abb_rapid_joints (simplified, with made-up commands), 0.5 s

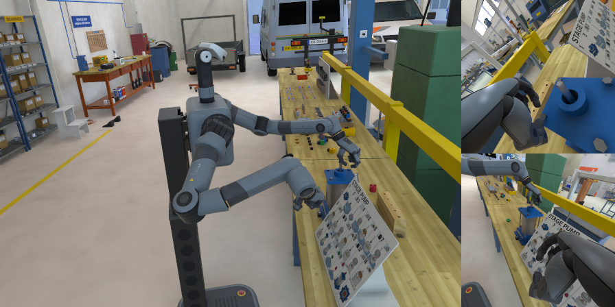R joints -36 48 41 131 100 -81 -12, 330 -382 283, -17 38 -91, 91 42 1, 11, tips 17 28 107, 26 65 108, 6 44 75, -13 40 67. L joints 53 21 -44 76 54 -60 -4, 675 -38 238, 4 -6 -100, -61 79 -7, 11, tips 18 -27 107, 26 -65 109, 6 -44 74, -13 -40 66. Torso joints 803. Base. Camera -33 -1383 933, 11 92 -38, 99 -15 -7
T_ROB_R: MoveAbsJ [-35.9,48.2,40.6,131.0,99.5,-81.1,-12.3], v10, fine, tool0;
T_ROB_R: g_MoveTo 10.6;
T_ROB_R: Set_thumb [17.1,27.6,107.3];
T_ROB_R: Set_index [25.7,65.5,108.4];
T_ROB_R: Set_middle [5.6,44.0,74.7];
T_ROB_R: Set_ring [-13.1,40.4,66.6];
T_ROB_L: MoveAbsJ [53.0,21.0,-43.5,76.4,54.5,-59.9,-4.1], v10, fine, tool0;
T_ROB_L: g_MoveTo 10.9;
T_ROB_L: Set_thumb [17.5,-27.1,107.3];
T_ROB_L: Set_index [25.6,-65.2,109.3];
T_ROB_L: Set_middle [5.6,-43.8,74.0];
T_ROB_L: Set_ring [-13.1,-39.9,65.7];
Set_torso [802.7];
Set_base [0.0,0.0,0.0];

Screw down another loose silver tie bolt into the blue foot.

T_ROB_R: MoveAbsJ [-35.9,48.2,40.5,130.9,99.5,-81.1,-12.4], v10, fine, tool0;
T_ROB_R: g_MoveTo 11.0;
T_ROB_R: Set_thumb [17.7,27.2,107.3];
T_ROB_R: Set_index [25.2,65.2,108.2];
T_ROB_R: Set_middle [5.6,44.1,74.3];
T_ROB_R: Set_ring [-13.2,40.4,66.7];
T_ROB_L: MoveAbsJ [48.8,18.0,-45.8,81.1,28.6,-63.9,29.3], v40, fine, tool0;
T_ROB_L: g_MoveTo 9.6;
T_ROB_L: Set_thumb [17.5,-28.1,107.3];
T_ROB_L: Set_index [25.6,-64.2,108.3];
T_ROB_L: Set_middle [5.6,-43.8,74.6];
T_ROB_L: Set_ring [-13.1,-40.1,66.6];
